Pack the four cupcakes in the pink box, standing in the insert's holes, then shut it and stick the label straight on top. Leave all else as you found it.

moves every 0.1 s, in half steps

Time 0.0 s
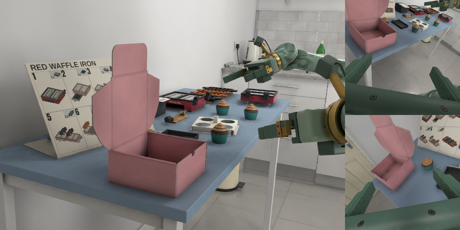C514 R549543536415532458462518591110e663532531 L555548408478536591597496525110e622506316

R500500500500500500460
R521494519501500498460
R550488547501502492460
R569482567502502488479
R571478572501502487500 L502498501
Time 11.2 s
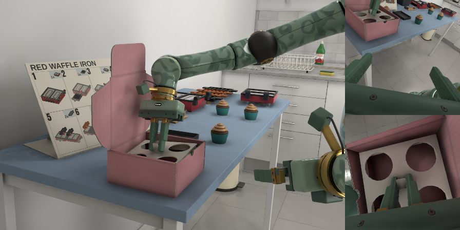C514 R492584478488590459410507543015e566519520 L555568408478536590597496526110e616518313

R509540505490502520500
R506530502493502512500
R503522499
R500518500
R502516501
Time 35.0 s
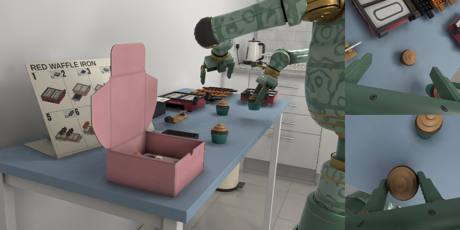C514 R592582644454589495488499599055e687521648 L549561644502579561595479524109e529509540

R522484493500466500500 L524524522496508511500
R523486491501466498500 L546546541494514521500
R525490490501466498500 L555556551494516526500
R524490488500466500500 L550552547496514526500
R520490482500466500500 L532532527498508516500
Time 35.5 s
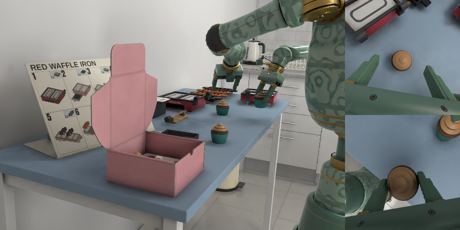C514 R598579641459589482457499590055e691517650 L561573654494581558599499513085e539514554

R519492477501466498500 L512510509500504506500
R518496475501466498500
R517498472500468500500
R517498472500466500500
R517500472500468500500
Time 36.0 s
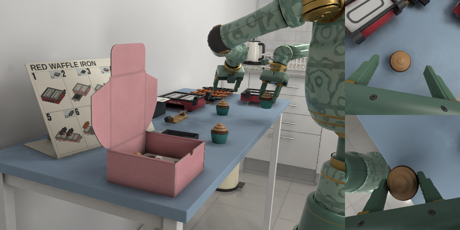C514 R602579634467590470430498572055e691514652 L562573655493581558599500512085e541514556

R509500482500480500500
R503498493
hold
hold
L500538511500500500484
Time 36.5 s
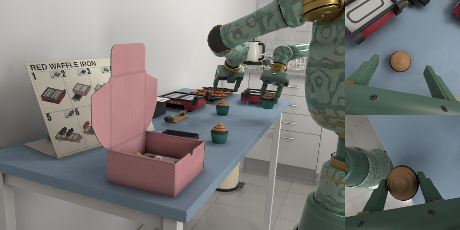C514 R603578633469590469427499568055e690514652 L562574655493581559599500512085e541514556

L498576523
L498584523
L500570517
L500554511
L499538508
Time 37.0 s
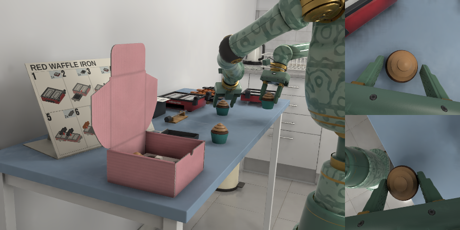C514 R603578633469590469427499568055e690514652 L561593660493581558599500512069e551522561

L499520504
L500506500
hold
L500498500500500500490
hold
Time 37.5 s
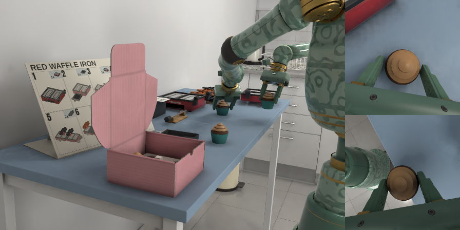C514 R603578633469590469427499568055e690514652 L561595661493581558599500512060e553523562

hold
hold
L501498498500500500495
hold
hold
